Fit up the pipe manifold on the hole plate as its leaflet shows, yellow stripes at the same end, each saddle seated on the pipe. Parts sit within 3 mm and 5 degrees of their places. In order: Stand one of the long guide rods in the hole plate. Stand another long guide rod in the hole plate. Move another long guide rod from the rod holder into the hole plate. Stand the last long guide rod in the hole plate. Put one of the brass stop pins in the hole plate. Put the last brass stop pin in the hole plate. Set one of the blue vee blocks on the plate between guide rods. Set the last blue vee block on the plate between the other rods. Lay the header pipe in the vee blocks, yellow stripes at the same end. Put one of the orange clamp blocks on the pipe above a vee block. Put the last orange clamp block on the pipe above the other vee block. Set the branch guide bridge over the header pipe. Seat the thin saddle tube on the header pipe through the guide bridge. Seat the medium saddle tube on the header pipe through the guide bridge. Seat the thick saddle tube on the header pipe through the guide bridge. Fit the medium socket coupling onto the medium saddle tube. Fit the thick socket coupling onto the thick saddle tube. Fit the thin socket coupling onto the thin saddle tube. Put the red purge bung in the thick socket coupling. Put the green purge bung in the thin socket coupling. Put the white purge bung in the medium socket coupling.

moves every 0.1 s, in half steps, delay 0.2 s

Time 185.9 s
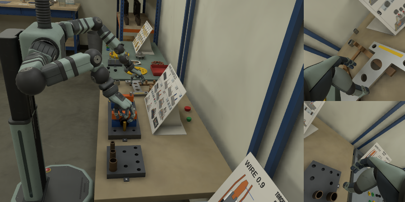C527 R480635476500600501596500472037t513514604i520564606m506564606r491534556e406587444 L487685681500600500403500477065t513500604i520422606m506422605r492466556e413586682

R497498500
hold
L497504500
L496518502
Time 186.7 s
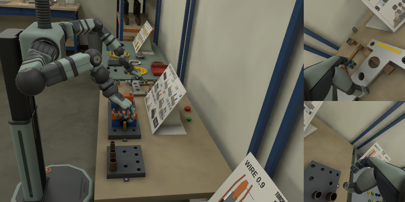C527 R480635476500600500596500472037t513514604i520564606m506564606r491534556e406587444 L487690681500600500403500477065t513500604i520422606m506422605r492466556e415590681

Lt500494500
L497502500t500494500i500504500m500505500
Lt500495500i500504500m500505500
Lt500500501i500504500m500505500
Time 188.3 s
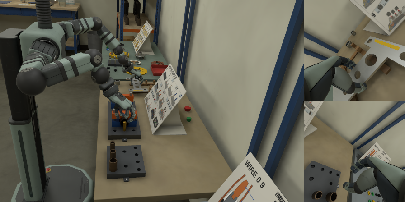C527 R480635476500600500596500472037t513514604i520564606m506564606r491534556e406587444 L485683677501600500401501488049t513491605i520429605m505429605r492466550e412584683

L484472453500538500500e486484506
L483474454500538500500r500499498e492486503
L481474455500538500500e493484502
L481472453500540500500
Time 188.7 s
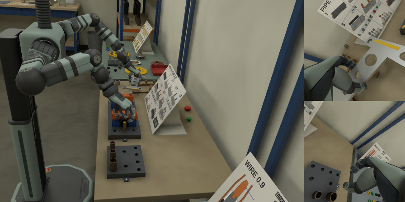C527 R480635476500600500596500472037t513514604i520564606m506564606r491534556e406587444 L482677666501600500402501519049t513491605i520429605m505429605r492466548e408580685

L482472451500538500500
L482472451500538500500t501471493r500499500
L483474454499538501500
L483474454499540501500
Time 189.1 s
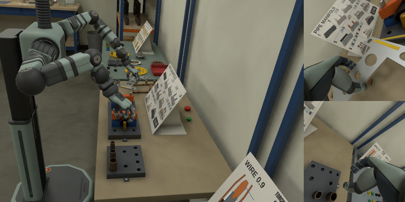C527 R480635476500600500596500472037t513514604i520564606m506564606r491534556e406587444 L479673658501600500409501542049t513491605i520429605m505429605r492465547e407576685

L483474454500540500500
L483472454500538500500
L483474454500536500500
L481472453500538500500
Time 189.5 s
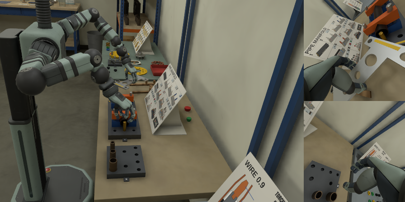C527 R480635476500600500596500472037t513514604i520564606m506564606r491534556e406587444 L476668648500600500425500566049t512491604i520429605m505429605r492464547e409572683

L483474454500538500500
L483474454500538500500
L481474453500538500500
L483472454500538500500e519484479
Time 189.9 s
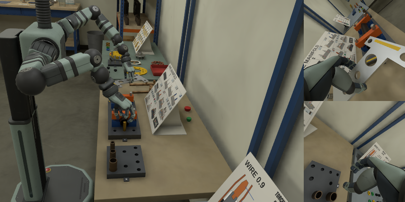C527 R480635476500600500596500472037t513514604i520564606m506564606r491534556e406587444 L473663638500600500446500584049t512491604i520429605m505429605r492464547e412568679

L483472454500538500500e520486478
L483474454500538500500
L481474453500540500500
L483474454500540500500
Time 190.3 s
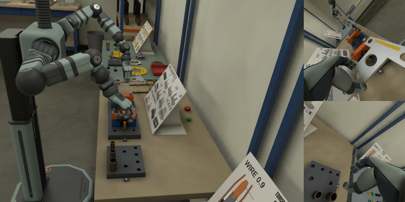C527 R480635476500600500596500472037t513514604i520564606m506564606r491534556e406587444 L470658628500600500471500596049t512491604i520429605m505429605r492464547e415564675

L483472454500538500500
L483472454500538500500
L481474453500538500500
L483474454500538500500
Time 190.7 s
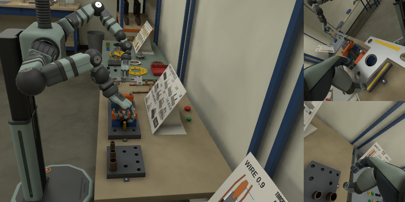C527 R480635476500600500596500472037t513514604i520564606m506564606r491534556e406587444 L467653619500600500499500600049t512491604i520429605m505429605r492464547e420559668

L481474455500538500500
L483476460500534500500
L486480465500530500500
L491486478500520500500
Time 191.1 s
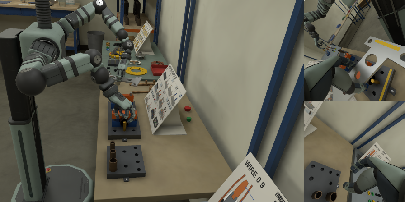C527 R480635476500600500596500472037t513514604i520564606m506564606r491534556e406587444 L463648609500600500526500597049t512491604i520429605m505429605r492464547e424555660

L494492492
hold
hold
hold
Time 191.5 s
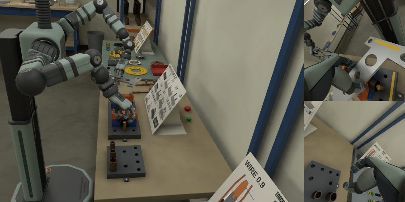C527 R480635476500600500596500472037t513514604i520564606m506564606r491534556e406587444 L463647606500600500534500594049t512491604i520429605m505429605r492464547e426554657

hold
B501500500
B508500500
B520500499
